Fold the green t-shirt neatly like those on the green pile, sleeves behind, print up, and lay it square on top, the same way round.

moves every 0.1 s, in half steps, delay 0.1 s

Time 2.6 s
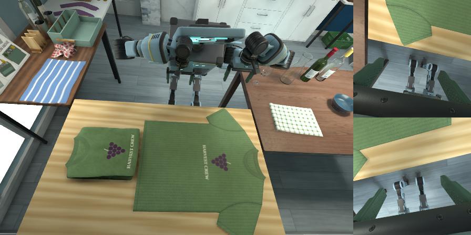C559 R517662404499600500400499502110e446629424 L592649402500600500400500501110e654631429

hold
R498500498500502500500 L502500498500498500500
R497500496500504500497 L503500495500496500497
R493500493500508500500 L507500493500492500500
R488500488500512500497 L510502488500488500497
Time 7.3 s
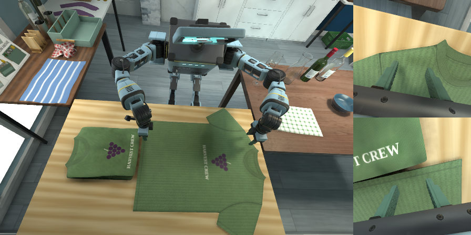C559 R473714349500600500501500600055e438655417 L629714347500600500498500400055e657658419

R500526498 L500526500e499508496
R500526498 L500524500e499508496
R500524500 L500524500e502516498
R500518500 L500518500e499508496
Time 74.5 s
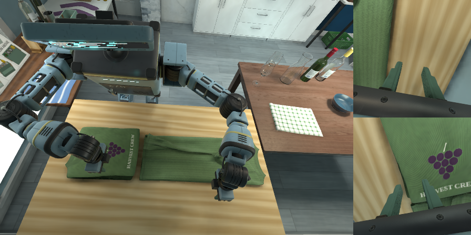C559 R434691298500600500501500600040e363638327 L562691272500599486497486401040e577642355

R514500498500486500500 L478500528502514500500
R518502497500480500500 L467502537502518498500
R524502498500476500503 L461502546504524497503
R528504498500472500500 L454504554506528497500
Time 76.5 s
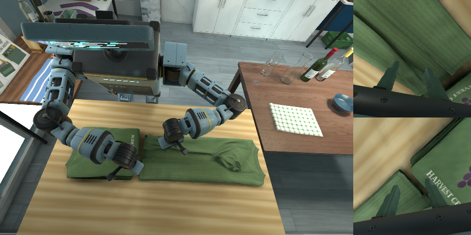C559 R466701295500600500412500547050e395642325 L508698324501600500410500456051e578645357

R536522500500468500503 L442526541502532500503
R536524499500468500500 L441528539502532502500e464516463
R536524499500470500504 L441530537500532502500
R532524499498472500500 L447530534500530500500
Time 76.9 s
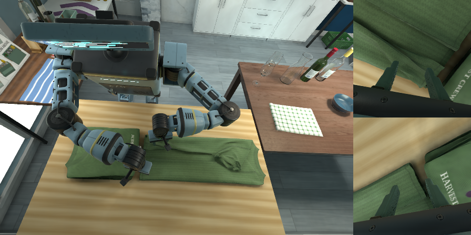C559 R474706295500600501403500524054e404645327 L495704333500600500402500479054e571650349

R528522500498474500500 L452528532500526500500
R524516498500480498500 L461522524500520500500
R518512499500484498500 L470518519500516500500
R512510500500488500500 L479512511500510500500
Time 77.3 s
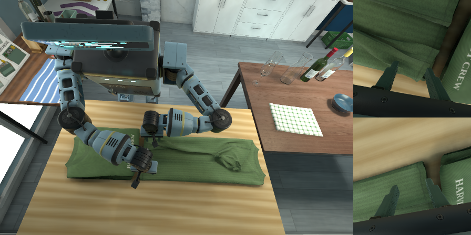C559 R480710295500600500400500506054e411647330 L485710339501600500400501498054e562655342

R508506499 L487508506500506502500
R504502499500498500500
hold
hold
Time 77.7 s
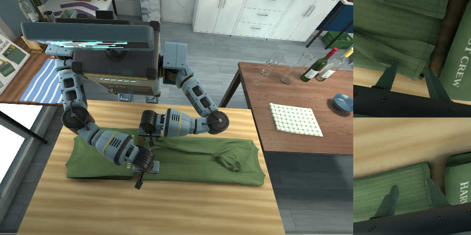C559 R482711295500600500400500502054e414648331 L482711340500600500400500502054e560656341

hold
R500502500498500500500 L502504500
R502504502496500501500 L502508502
R505508503492500499500 L504512501
R507512503490500500500 L506516499
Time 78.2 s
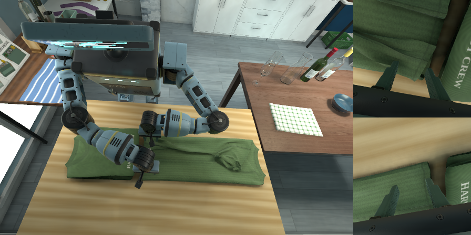C559 R482712295500600498400500502054e414648331 L483712340500600500400500502054e560657341

R504514501490500500500 L506518499
R505516503492500499500 L504518499
R502518502490500502500e498514500 L502520500
R502520500490500502500 L500520500
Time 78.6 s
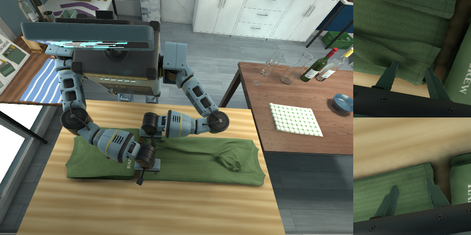C559 R483715296500600491400500502054e413649330 L484716340500600500400500502054e561659342

R502522500 L500518500
R500522498496500499500 L500516500
R500518500 L500514500
R500514500 L500510500
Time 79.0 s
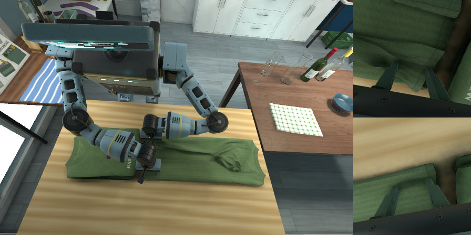C559 R483720296500599486400500502054e412652331 L484720340500600500400500502054e561661343

hold
L500506500
hold
hold
R500504500500500500496 L500506500500500500496
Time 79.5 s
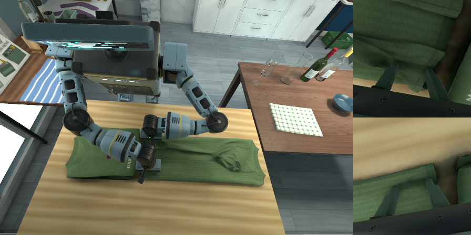C559 R483720296500599486400500502054e413652331 L484721340500600500400500502054e561661343

L500504500
hold
hold
R500504500502500500496 L500504500500500500496
hold
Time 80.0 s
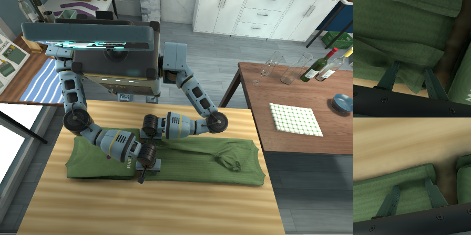C559 R483720296500599486400500502051e413652331 L484721340500600500400500502050e561661343

hold
hold
R502504500500500500497 L500504500502500500497
hold
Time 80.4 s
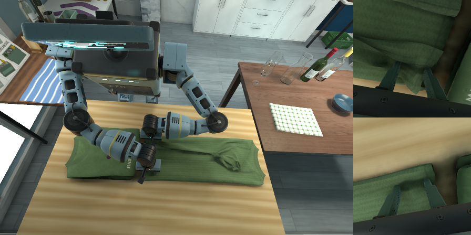C559 R483720296500599486400500502044e413652331 L484721340500600500400500502044e561661343

R500504500500500500497 L500506500500500500497
hold
R500504500500500498497 L502504500500500500497
hold
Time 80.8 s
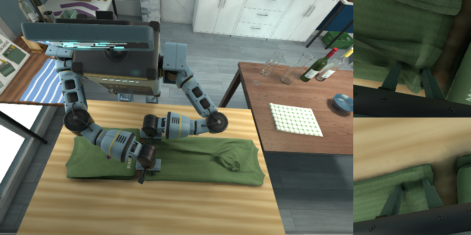C559 R483720296500599486400500502038e413652331 L484721340500600500400500502039e561661343

L500506500
hold
R500506500500500500497 L500504500500500500497
R500506500500500500508
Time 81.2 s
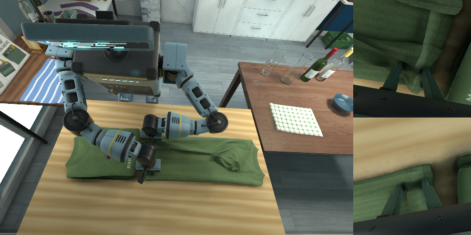C559 R483720296500599486400500502036e412652331 L484721340500600500400500502036e561661343

hold
hold
R500504498502500500496 L500506500502500500497
hold
R500506500
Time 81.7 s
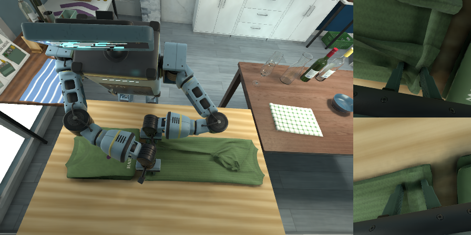C559 R483720296500599486400500502036e413652331 L484721340500600500400500502034e561661343

hold
hold
hold
R500506500500500500497 L502506500500498500496
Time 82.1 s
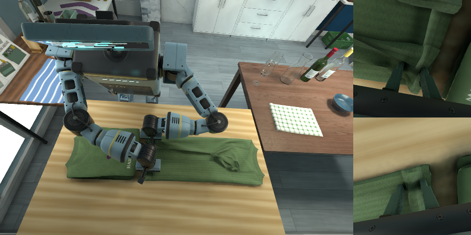C559 R483721296500599486400500502033e413652331 L484721340500600500400500502034e561661343

hold
R500504500500500500497 L500506500500500500500
hold
R500506498500500500497 L500506500500500500496
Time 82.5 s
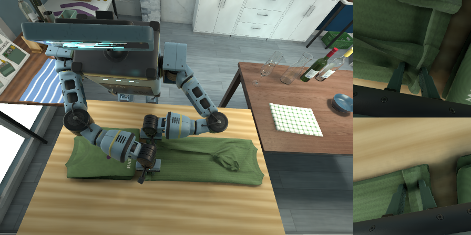C559 R483720296500599486400500502027e413652331 L484721340500600500400500502030e561661343

hold
hold
hold
R500506500500500500497 L502506500502500500496
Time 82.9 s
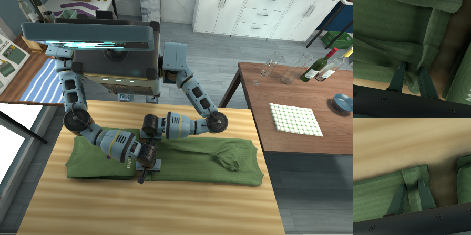C559 R483721296500599486400500502025e413652331 L484721340500600500400500502026e561661343

hold
hold
hold
R500506500500500500497 L500506500500500500496
hold
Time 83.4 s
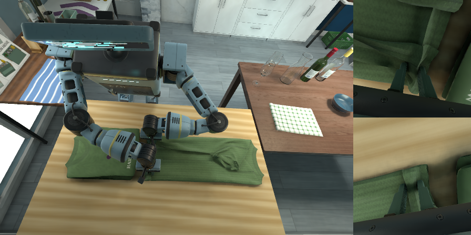C559 R483721296500599486400500502022e413652331 L484721340500600500400500502023e561661343

hold
hold
R500506500502500500496 L500506500500500500495
hold
R500506500500500500497
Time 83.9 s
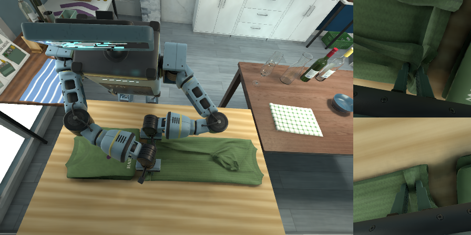C559 R483721296500599486400500502016e413652331 L484721340500600500400500502016e561661343

hold
R500506500500500500497 L502506500500500500496
hold
hold
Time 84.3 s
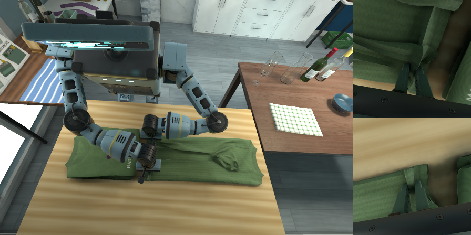C559 R483721296500599486400500501013e413652331 L484720340500600500400500502014e561661343

hold
R500506500500502500495 L500506500502500500494
hold
R500506500502500500500 L500508500
hold
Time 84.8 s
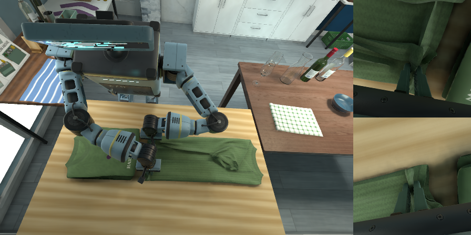C559 R483721296500599485400500502008e413652331 L484720340500600500400500502010e561661343

L500508500500500500495
hold
hold
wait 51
R498502500 L500502500
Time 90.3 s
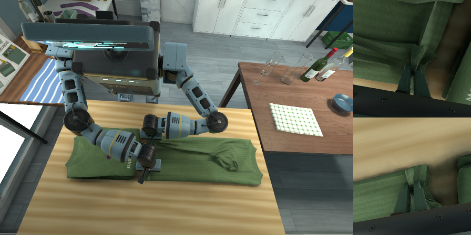C559 R483721296500599486400500502008e413652331 L484720340500600500400500502008e561661343

R496494501 L500496500
R496482499 L496484503e497486492
R494470499 L494470503
R490458502 L490458503
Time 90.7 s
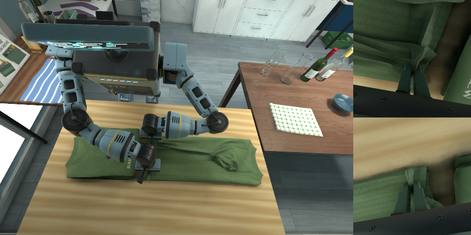C559 R483718296500599486400500502008e412651330 L483718340500600500400500502007e561660343

R488452502 L488452504
R486450504 L488450504
R484450502 L486452504
R484452502 L484452502
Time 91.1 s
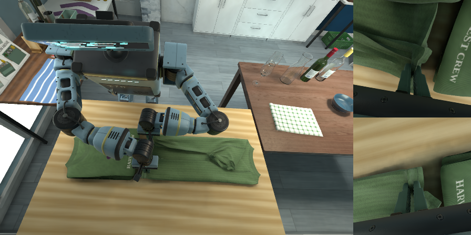C559 R480707296500599486400500502008e408646328 L481707341500600500400500502007e559655340

R482454503 L482452503500500498500
R480454503 L481454505
R480454503502500500500 L481454505
R478454503 L478454503
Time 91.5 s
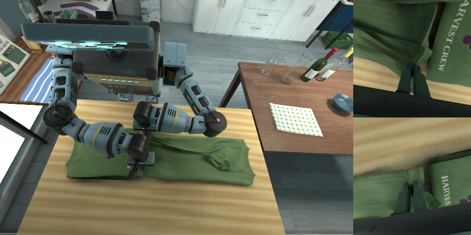C559 R476697297500599486400500502008e403640327 L477697342500600500400500502007e554650335

R476454504502500502500 L476456504
R472456504502500502500 L472458504
R470458505 L470456505
R468458505502500500500 L470456505e465464481
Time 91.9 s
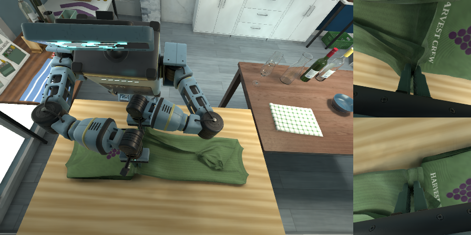C559 R470687297500599488400500502008e398635326 L471687342500600500400500502007e547645331

R468458505 L470460505e467452485
R472464502502500500500 L472466504e472450488
R476472504 L476472504e474460492
R484482502 L482480503
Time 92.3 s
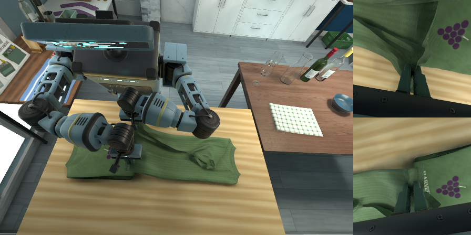C559 R464679298500599489400500502008e391630325 L465679343500600500400500502007e540636327

R490486502 L488488502
L496494501
hold
hold
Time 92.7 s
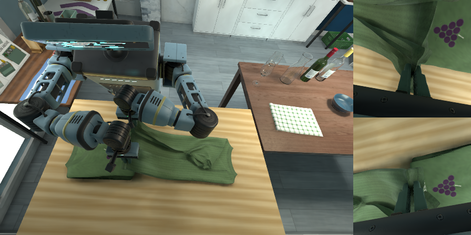C559 R462676299500599489400500502008e388629325 L463676344500600500400500502007e537633326

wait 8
B500498500
B500496500
B500494500
B500493500
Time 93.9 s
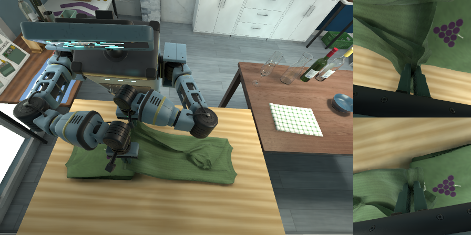C559 R462676299500599489400500502008e388629325 L462676344500600500400500502007e537633326

B500492500
B500491500
B500491500
B500491500
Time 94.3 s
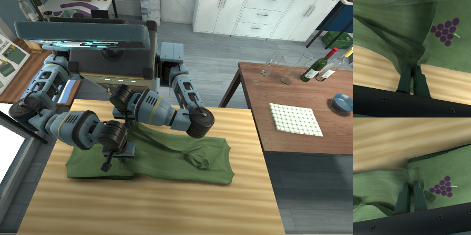C559 R458676299500599489400500502008e384629325 L459676344500600500400500502007e533633326

B500490500
B500489500
B500490500
B500490500
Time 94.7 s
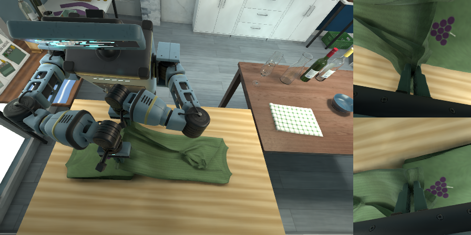C559 R454676299500599489400500502008e380629325 L454676344500600500400500502007e529633326

B500491500
B500492500
B500492500
B500493500
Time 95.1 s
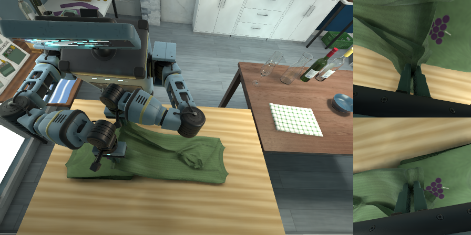C559 R449676299500599489400500502008e376629325 L450676344500600500400500502007e525633327

B500495500
B500496500
hold
hold
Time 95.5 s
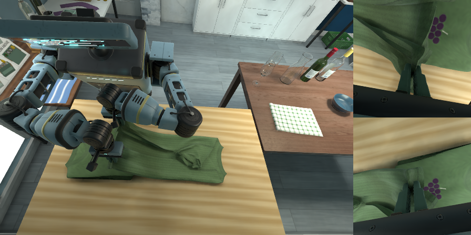C559 R447676299500599489400500502008e373629325 L448676344500600500400500502007e522633327

hold
hold
hold
hold
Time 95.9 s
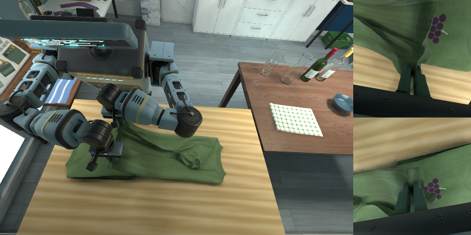C559 R447676299500599489400500502008e373629325 L448676344500600500400500502007e522633327

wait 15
R496500501 L496500501
R494502501 L494502501
R486506500 L488506500
R480510501502500500500 L480508501
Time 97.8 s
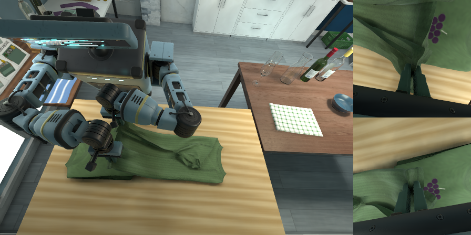C559 R446677299500599489400500502008e372629325 L447676344500600500400500502007e521633326

R474512500 L472512500
R468514501502500500500 L468516501
R464516501 L464518501
R460520500504500501500 L462518500
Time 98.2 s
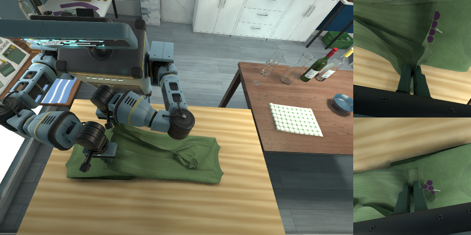C559 R440680299500600490400500502008e367630325 L441679344500600500400500502007e515634325

R460522500 L462520500
R462522500 L462522502
R464522500502500500500 L462522502
R464524500504500499500 L464524500
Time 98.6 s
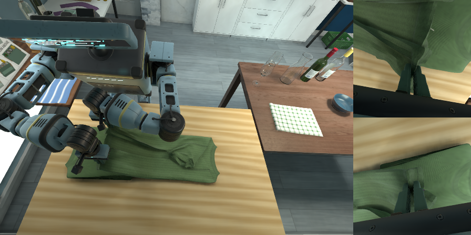C559 R431684299500600492400500502008e359633326 L432684344500600500400500502007e507637323

R464524500 L464526500
R464526500 L465526499
R465528499502500500500 L465528499
R465528497 L465528499
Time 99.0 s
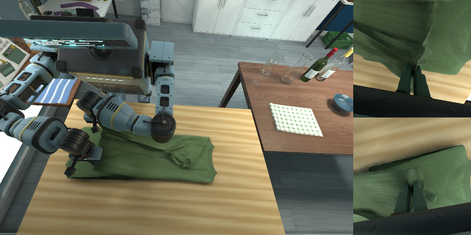C559 R423690299500600494400500502008e351637327 L424690344500600500400500502007e499640322

R467528497502500500500 L465530499
R467530499502500502500 L465528499
R465530499 L467528499
R465528497502500500500 L467530499
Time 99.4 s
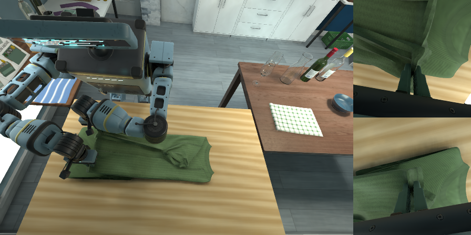C559 R416696299500600495400500502008e345640328 L417696344500600500400500502007e491643322

R463528498 L464528500
R461528498504500499500 L461526498
R459526498 L459526498
R461526498504500501500 L459526498
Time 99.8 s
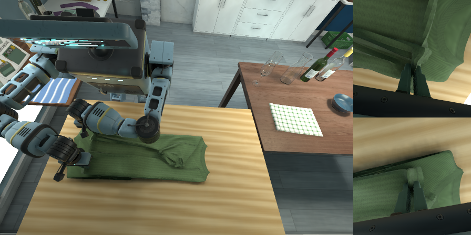C559 R408703299500600498400500502008e339643331 L409702344500600500400500502007e484647323

R471526498 L470526501
R484526498502500500500 L482526501
R492524499 L492524499
R496522501 L498522500
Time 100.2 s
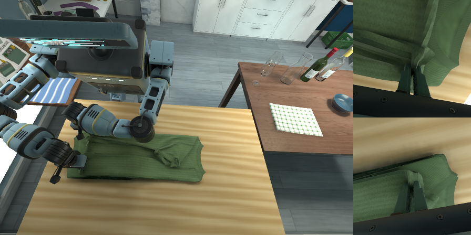C559 R402708298500600500400500502008e334646333 L403708344500600500400500502007e478650325

R498518500 L500518500
R500514500 L500514498
hold
hold
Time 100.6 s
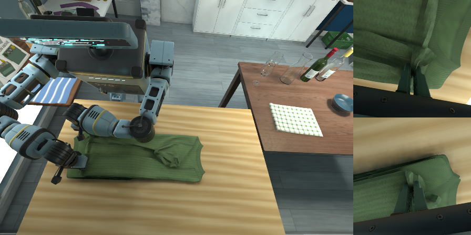C559 R402710298500600499400500502008e334648333 L403710344500600500400500502007e478651325

hold
R498508500
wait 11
R498506500 L502508500
R498504500502502500504 L500504500500500500505
R496504501
R496504501500500500507 L498504498500500500507
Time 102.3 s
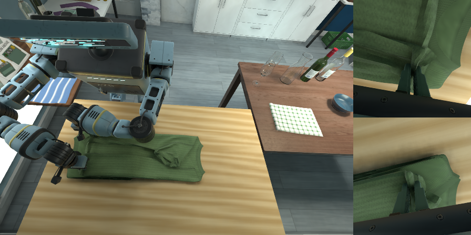C559 R402710298500600500400500502012e334648334 L403710344500600500400500502012e478651325

R494504501 L494504499
R494504499500500502507 L492504499502500500507
R492504499 L492502499
R492502499500500500507 L492502501500500500507
